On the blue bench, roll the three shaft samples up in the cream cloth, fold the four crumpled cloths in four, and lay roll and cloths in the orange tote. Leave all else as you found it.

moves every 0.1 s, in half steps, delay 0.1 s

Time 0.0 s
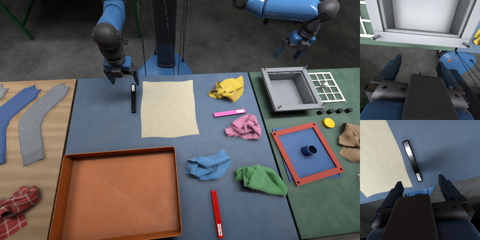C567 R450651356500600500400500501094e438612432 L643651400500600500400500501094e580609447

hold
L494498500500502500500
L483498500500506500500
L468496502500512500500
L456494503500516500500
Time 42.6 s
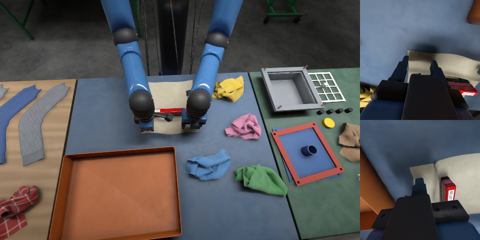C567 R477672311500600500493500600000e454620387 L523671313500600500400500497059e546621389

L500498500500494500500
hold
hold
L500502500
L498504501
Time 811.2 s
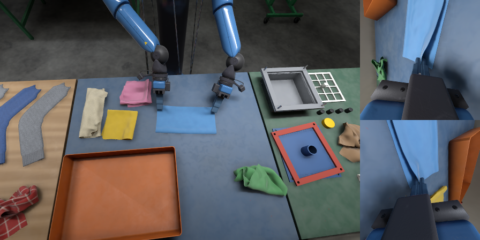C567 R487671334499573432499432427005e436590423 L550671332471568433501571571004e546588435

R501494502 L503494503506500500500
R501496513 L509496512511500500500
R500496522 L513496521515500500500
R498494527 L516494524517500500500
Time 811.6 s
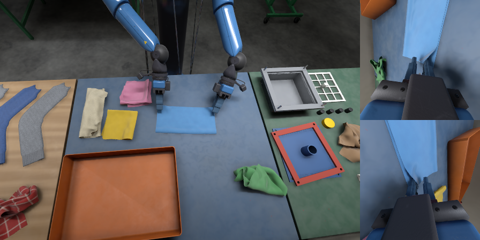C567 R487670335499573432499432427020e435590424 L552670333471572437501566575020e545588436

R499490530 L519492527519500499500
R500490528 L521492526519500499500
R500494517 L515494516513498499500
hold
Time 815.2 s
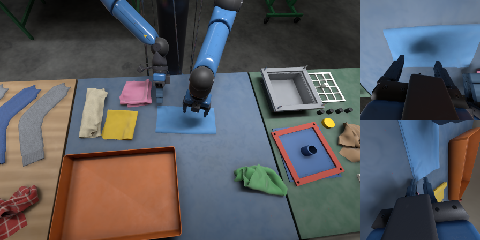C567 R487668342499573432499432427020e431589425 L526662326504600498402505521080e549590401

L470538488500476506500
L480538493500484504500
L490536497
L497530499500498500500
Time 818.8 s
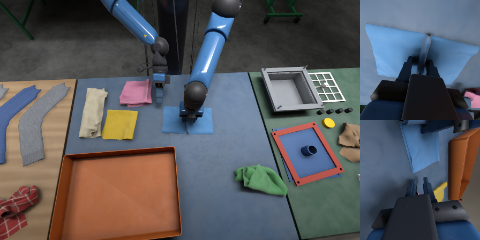C567 R487668342499573432499432427020e431589425 L521675323500600500400500501039e546588393

hold
L503506501500500500494
hold
hold
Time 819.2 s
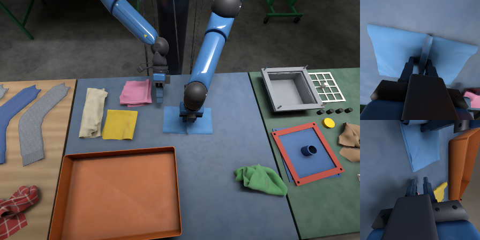C567 R487668342499573432499432427020e431589425 L521675323500600500400500501033e546588393

hold
L501506504500500500495
hold
hold
hold
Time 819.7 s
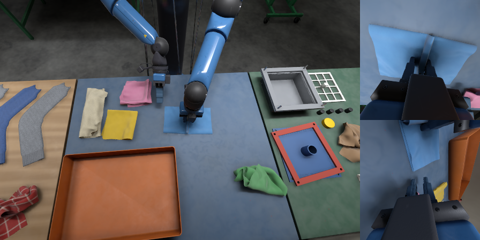C567 R487668342499573432499432427020e431589425 L521675323500600499400500501029e546589393

L501506502500500500494
hold
hold
hold
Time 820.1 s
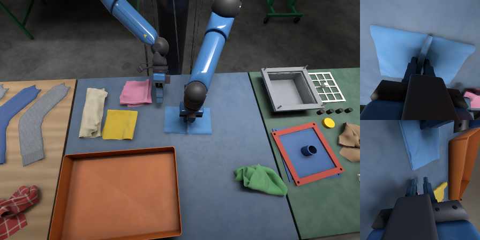C567 R487668342499573432499432427020e431589425 L521675323500600499400500501023e546589393

L501506502502502499494
hold
L501506504500500500500
hold
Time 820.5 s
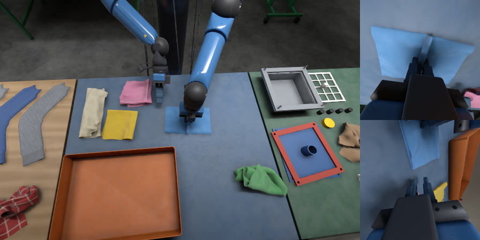C567 R487668342499573432499432427020e431589425 L521675323500600500400500502018e546588393

L501506504500500500494
hold
L503506503502500499493
L503506503502500499493
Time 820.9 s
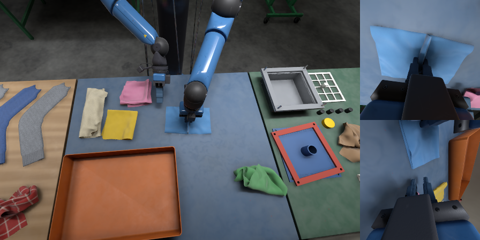C567 R487668342499573432499432427020e431589425 L521675323500600499400500501008e546589394

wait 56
L501502502
L503498501
L503490501
L501482502
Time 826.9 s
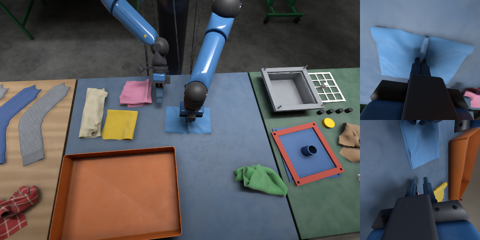C567 R487668342499573432499432427020e431589425 L521674323500600500400500501006e546589394

L501474502
L503470501
L503472501
L500478500
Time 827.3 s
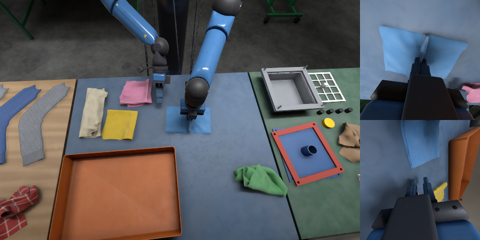C567 R487668342499573432499432427020e431589425 L521669323500600500400500501006e547589396

L500484500
L500490500
hold
L500498500
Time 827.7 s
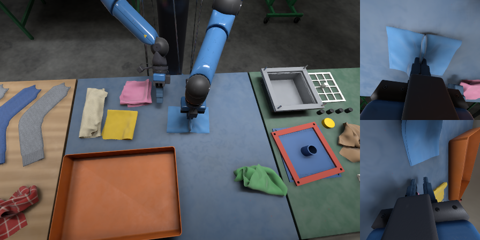C567 R487668342499573432499432427020e431589425 L521666323500600500400500501006e547589397

hold
hold
hold
hold
hold
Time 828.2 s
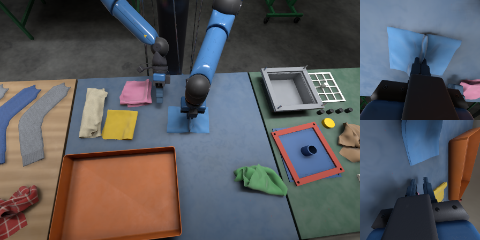C567 R487668342499573432499432427020e431589425 L521666323500600500400500501006e547589396

hold
hold
hold
hold
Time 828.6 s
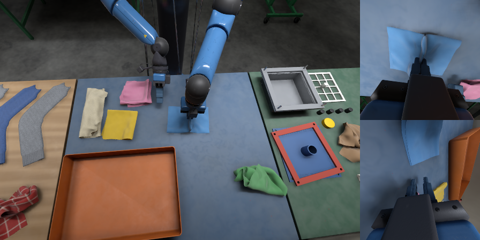C567 R487668342499573432499432427020e431589425 L521666323500600500400500501006e547589396

hold
hold
hold
hold
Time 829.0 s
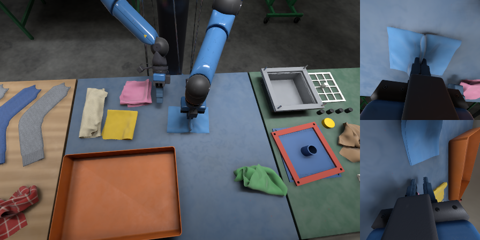C567 R487668342499573432499432427020e431589425 L521666323500600500400500501006e547589396

hold
hold
hold
hold
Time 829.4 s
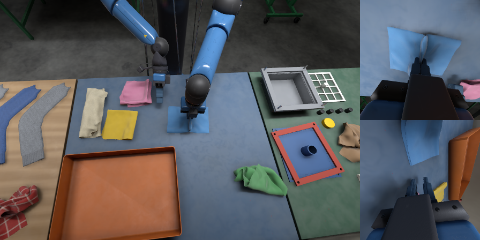C567 R487668342499573432499432427020e431589425 L521666323500600500400500501006e547589396

hold
hold
hold
hold
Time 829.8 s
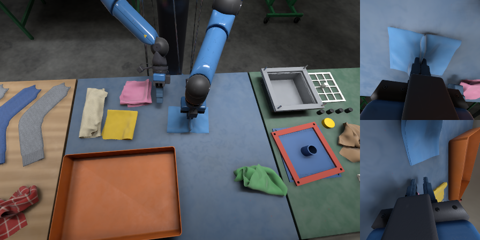C567 R487668342499573432499432427020e431589425 L521666323500600500400500501006e547589396

hold
hold
hold
hold
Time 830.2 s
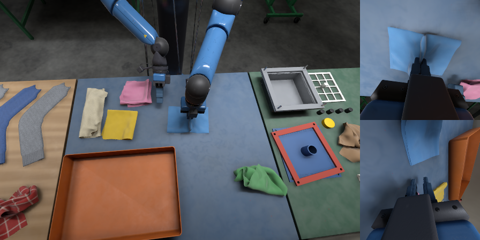C567 R487668342499573432499432427020e431589425 L521666323500600500400500501006e547589396

hold
hold
hold
hold
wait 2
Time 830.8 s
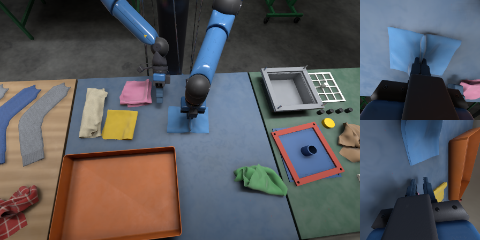C567 R487668342499573432499432427020e431589425 L521666323500600500400500501006e547589396

hold
hold
hold
hold
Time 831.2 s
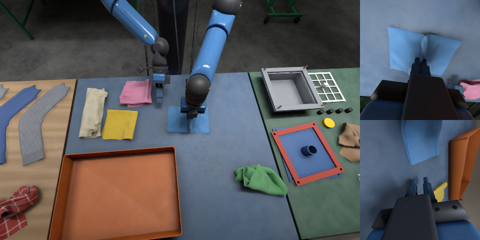C567 R487668342499573432499432427020e431589425 L521666323500600500400500501006e547589396

hold
hold
hold
hold
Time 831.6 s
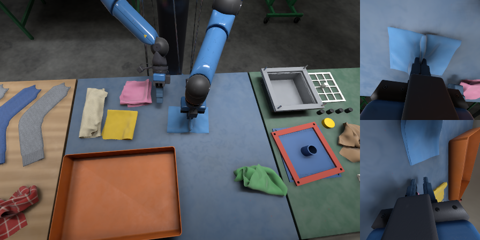C567 R487668342499573432499432427020e431589425 L521666323500600500400500501006e547589396

hold
hold
hold
hold
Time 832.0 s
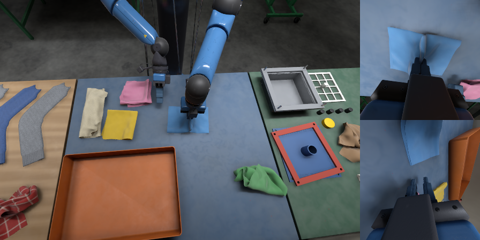C567 R487668342499573432499432427020e431589425 L521666323500600500400500501006e547589396

hold
hold
hold
hold
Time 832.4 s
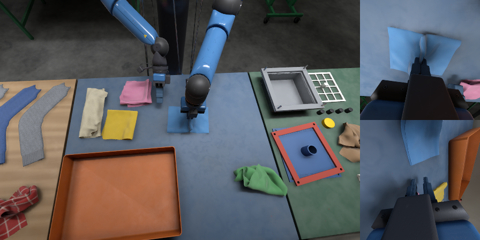C567 R487668342499573432499432427020e431589425 L521666323500600500400500501006e547589396

hold
hold
hold
hold
hold
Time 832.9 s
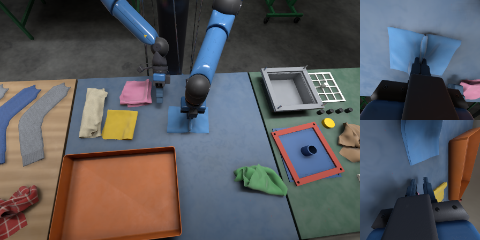C567 R487668342499573432499432427020e431589425 L521666323500600500400500501006e547589396

hold
hold
hold
hold
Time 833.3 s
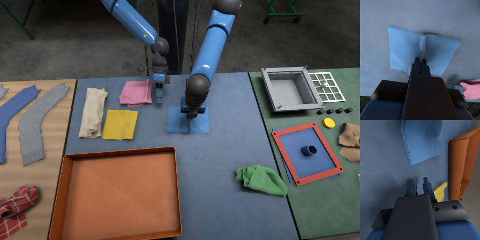C567 R487668342499573432499432427020e431589425 L521666323500600500400500501006e547589396

hold
hold
hold
hold
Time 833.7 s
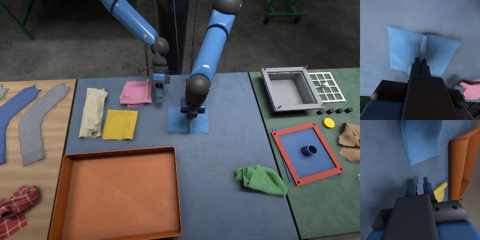C567 R487668342499573432499432427020e431589425 L521666323500600500400500501006e547589396

hold
hold
hold
hold
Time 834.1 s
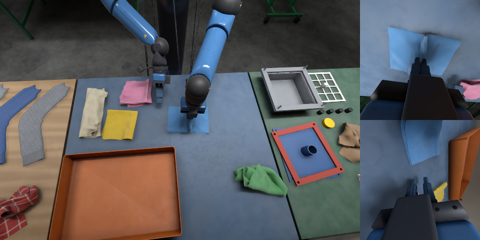C567 R487668342499573432499432427020e431589425 L521666323500600500400500501006e547589396

hold
hold
hold
hold
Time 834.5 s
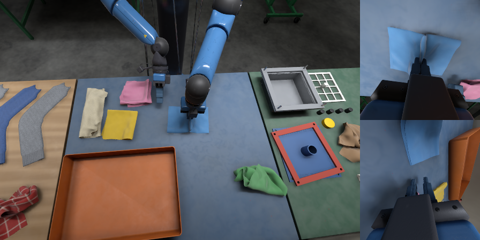C567 R487668342499573432499432427020e431589425 L521666323500600500400500501006e547589396

hold
hold
hold
hold
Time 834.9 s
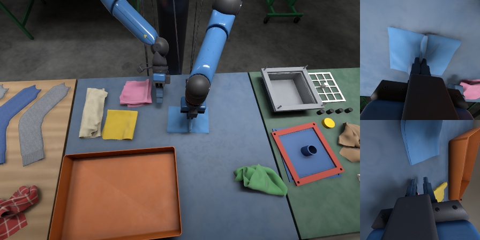C567 R487668342499573432499432427020e431589425 L521666323500600500400500501006e547589396

hold
hold
hold
hold
hold
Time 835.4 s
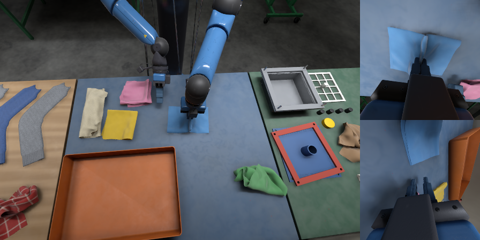C567 R487668342499573432499432427020e431589425 L521666323500600500400500501006e547589396

hold
hold
hold
L500496500
L500492500
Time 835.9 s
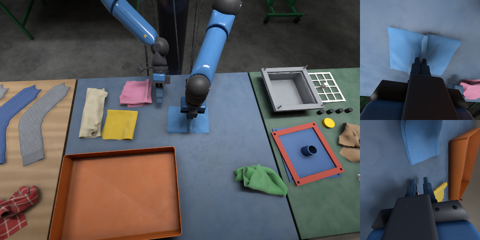C567 R487668342499573432499432427020e431589425 L521666323500600500400500501006e547589396

L500488500
L500486500
L500480500
L501476502
